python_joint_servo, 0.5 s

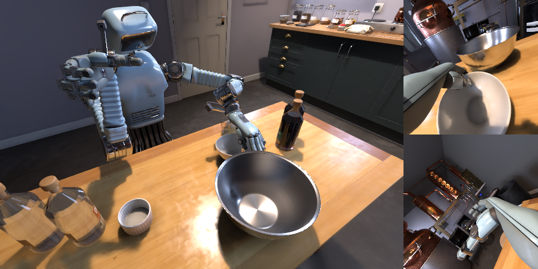R joints 81 13 3 129 -13 -97 97, 638 -110 419, 73 68 5, 68 -73 9, 108, tips 16 23 126, 25 155 127, 7 155 127, -11 156 122, -28 156 103. L joints 51 71 -21 118 44 -72 70, 655 226 43, 5 -27 -96, -98 -21 0, 0, tips 22 -110 111, 25 -118 127, 6 -116 128, -11 -114 122, -28 -117 107. Torso joints 168. Camera 1028 -133 526, -71 36 -61, 48 87 -4
right.servo_j([1.412, 0.229, 0.055, 2.260, -0.235, -1.693, 1.701])
right.gripper.move(0.108)
right.move_thumb(0.016, 0.023, 0.126)
right.move_index(0.025, 0.155, 0.127)
right.move_middle(0.007, 0.155, 0.127)
right.move_ring(-0.011, 0.156, 0.122)
right.move_little(-0.028, 0.156, 0.103)
left.servo_j([0.899, 1.236, -0.371, 2.066, 0.775, -1.257, 1.224])
left.gripper.move(0.000)
left.move_thumb(0.022, -0.110, 0.111)
left.move_index(0.025, -0.118, 0.127)
left.move_middle(0.006, -0.116, 0.128)
left.move_ring(-0.011, -0.114, 0.122)
left.move_little(-0.028, -0.117, 0.107)
torso.move(0.168)

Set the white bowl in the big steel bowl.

right.servo_j([1.411, 0.229, 0.056, 2.261, -0.235, -1.693, 1.701])
left.servo_j([0.905, 1.235, -0.371, 2.067, 0.779, -1.262, 1.224])
left.move_thumb(0.025, -0.124, 0.099)
left.move_index(0.024, -0.105, 0.125)
left.move_middle(0.006, -0.110, 0.127)
left.move_little(-0.028, -0.118, 0.107)
